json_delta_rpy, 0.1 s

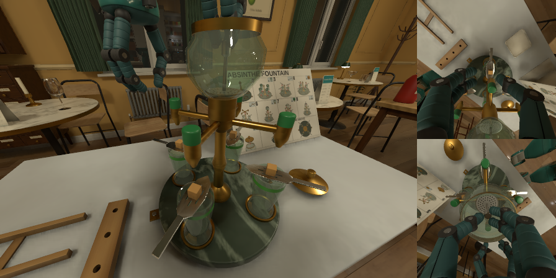R 434 -20 331, -2 0 -100, -91 41 2, 8, tips 0 -13 145, 12 13 147, -12 10 147. L 478 121 264, 0 0 -100, 90 -43 0, 34, tips 0 26 145, 12 -25 147, -12 -25 147. Base. Head 1 30. Camera 198 2 301, 87 2 -50, 2 -100 0

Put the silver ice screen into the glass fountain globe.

{"right": {"position": {"x": 0.2, "y": 0.1, "z": 12.7}, "grip": 0.10}}
